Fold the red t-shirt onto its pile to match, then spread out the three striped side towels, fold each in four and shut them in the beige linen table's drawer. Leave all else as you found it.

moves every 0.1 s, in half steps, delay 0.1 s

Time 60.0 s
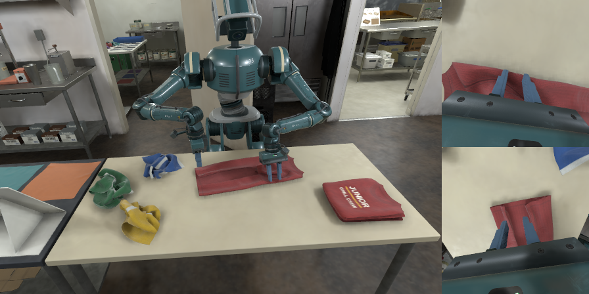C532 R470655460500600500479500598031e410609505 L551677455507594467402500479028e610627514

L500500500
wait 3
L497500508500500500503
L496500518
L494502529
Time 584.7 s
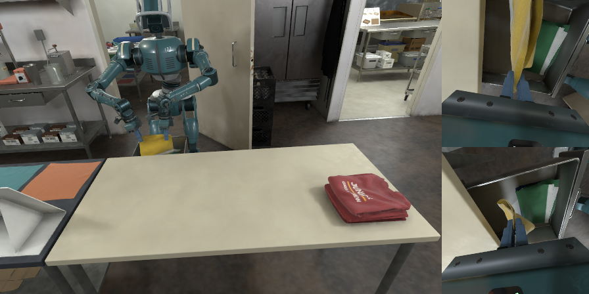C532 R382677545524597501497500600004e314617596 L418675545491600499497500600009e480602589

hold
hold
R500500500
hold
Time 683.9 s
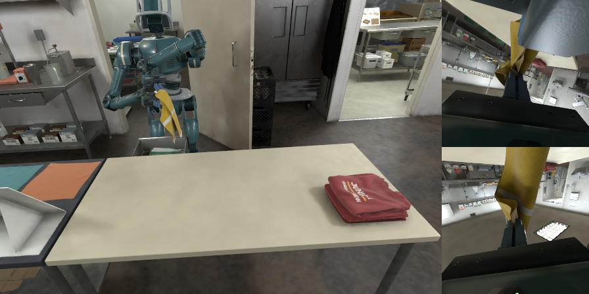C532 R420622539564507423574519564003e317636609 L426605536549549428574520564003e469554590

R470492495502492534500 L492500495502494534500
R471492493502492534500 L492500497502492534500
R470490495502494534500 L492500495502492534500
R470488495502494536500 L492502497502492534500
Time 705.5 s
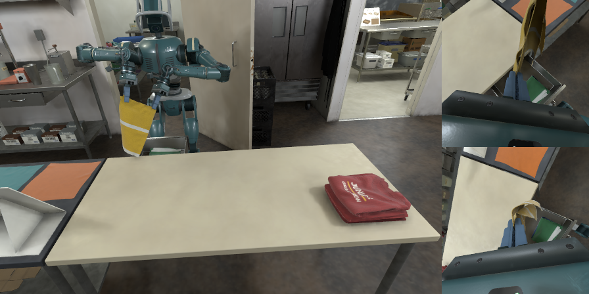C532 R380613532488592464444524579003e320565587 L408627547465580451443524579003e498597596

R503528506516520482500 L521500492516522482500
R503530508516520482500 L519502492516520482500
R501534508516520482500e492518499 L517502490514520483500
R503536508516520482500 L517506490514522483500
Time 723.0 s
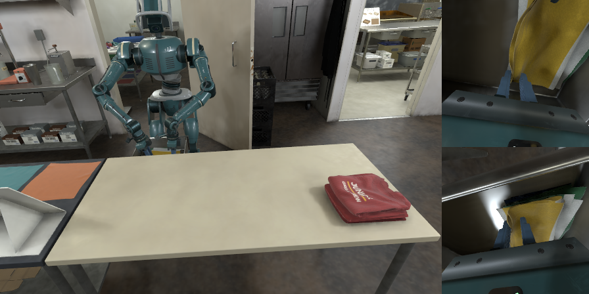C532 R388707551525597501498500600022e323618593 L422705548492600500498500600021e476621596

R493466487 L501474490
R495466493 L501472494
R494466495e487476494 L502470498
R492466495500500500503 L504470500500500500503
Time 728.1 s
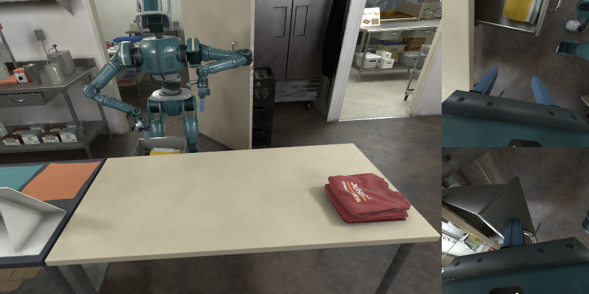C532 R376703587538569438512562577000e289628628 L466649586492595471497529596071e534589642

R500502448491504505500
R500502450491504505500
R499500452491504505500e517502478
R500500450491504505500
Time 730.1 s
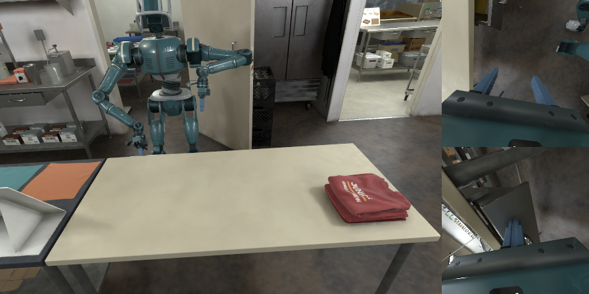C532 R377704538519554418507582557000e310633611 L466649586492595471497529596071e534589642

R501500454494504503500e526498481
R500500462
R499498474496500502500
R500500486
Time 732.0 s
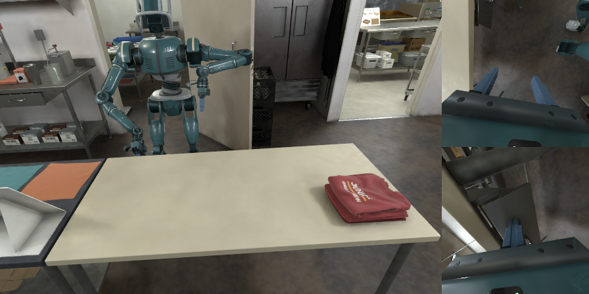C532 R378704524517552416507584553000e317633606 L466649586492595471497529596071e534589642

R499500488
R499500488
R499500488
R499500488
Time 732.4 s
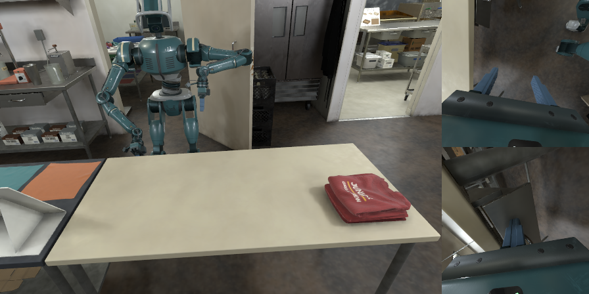C532 R378704521517551416507585553000e319633605 L466649586492595471497529596071e534589642

R499500488
R499500488
R500500500
hold
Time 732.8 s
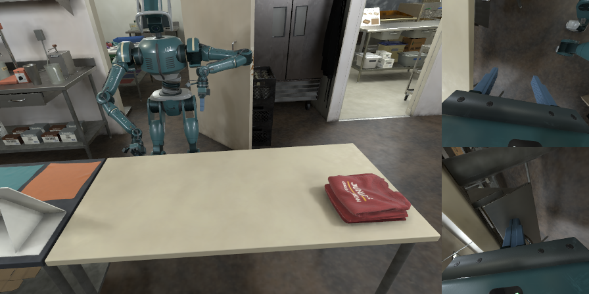C532 R378704521517551416507585553000e319633605 L466649587492595471497529596071e534589642

hold
hold
hold
hold
R496496516500500500510
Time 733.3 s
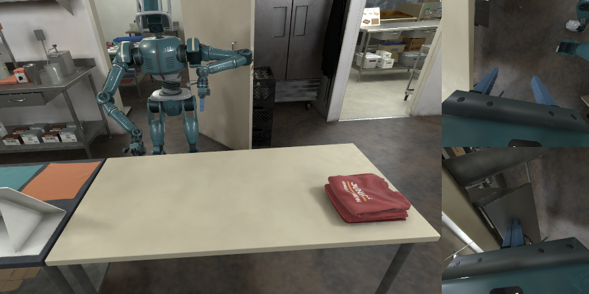C532 R378703521517551416507585553000e319633605 L466649586492595471497529596071e534589642

R494492534504500500511
R490486557508500501500
R486478569512498501511
R482472572516498502500
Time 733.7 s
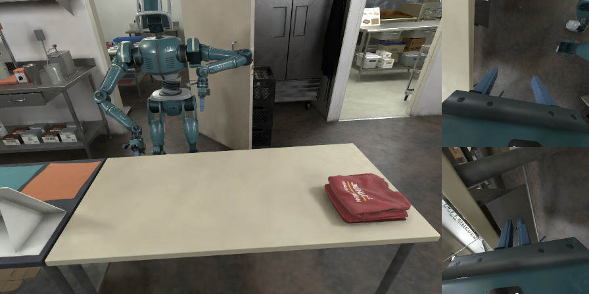C532 R375700531516555418506582557020e310630608 L466649586492595471497529596071e534589642

R478464568518498502513e443460508
R477458562520498500500e445452504
R475454560522498500512
R474450557522498500500
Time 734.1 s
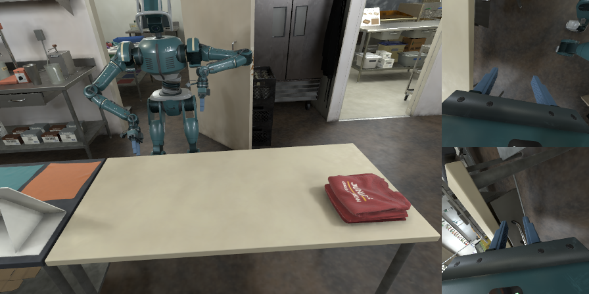C532 R370690546517568429505572570043e298621609 L466649586492595471497529596071e534589642

R474450555522498500510
R472450553520498500500
R472448553520498502508
R470448553520498502500
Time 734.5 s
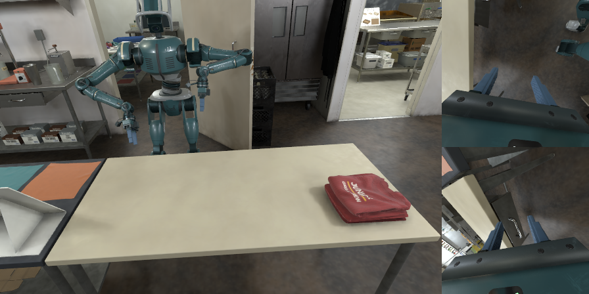C532 R363679558517578440503561579059e288611613 L466649586492595471497529596071e534589642

R468448553520500502508
R468448553520500502500
R468448551520500504506
R464446548518500504500
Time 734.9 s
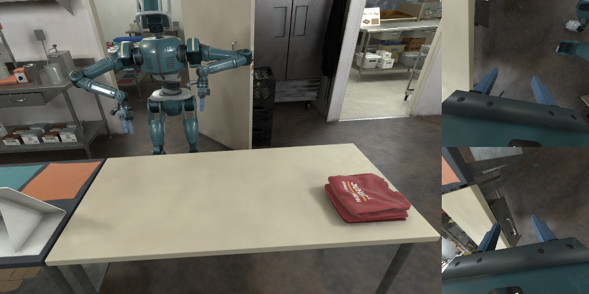C532 R356667569515586451502549587073e280601619 L466649586492595471497529596071e534589642

R465446546518500504505
R463446546517500506500
R463446544517500506500
R470456535515500506500
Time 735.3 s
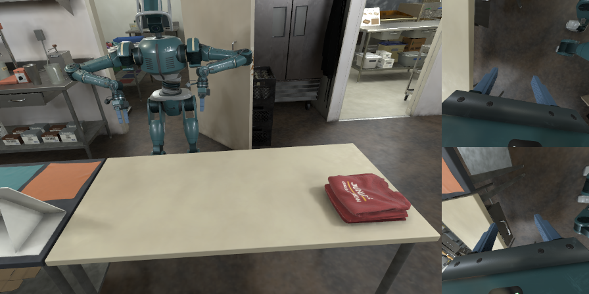C532 R349657577512591461500539592078e274592627 L466649586492595471497529596071e534589642

R479468526512500503500
R489484513
R496494504502500500503
hold
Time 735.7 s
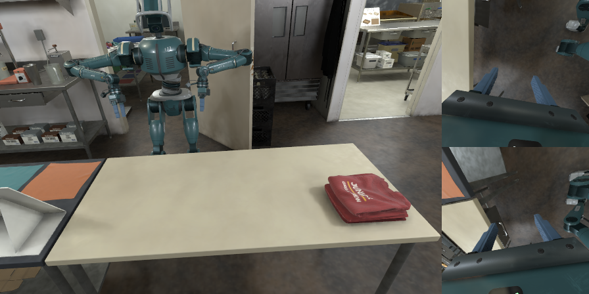C532 R346653581511593466500535594081e272590631 L466649586492595471497529596071e534589642

R500500498
hold
hold
hold
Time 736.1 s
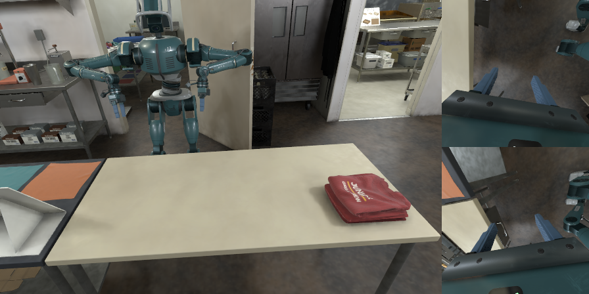C532 R346653581511593466500535594081e273590631 L466649586492595471497529596071e534589642

hold
hold
hold
hold
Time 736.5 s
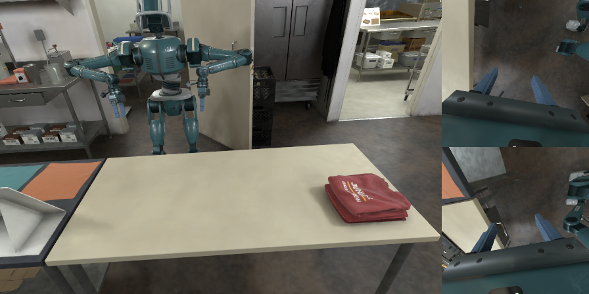C532 R346653581511593466500535594081e273590631 L466649586492595471497529596071e534589642

hold
hold
hold
hold
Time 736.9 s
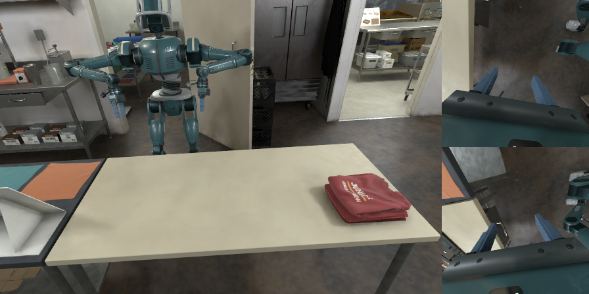C532 R346653581511593466500535594081e273590631 L466649586492595471497529596071e534589642

done
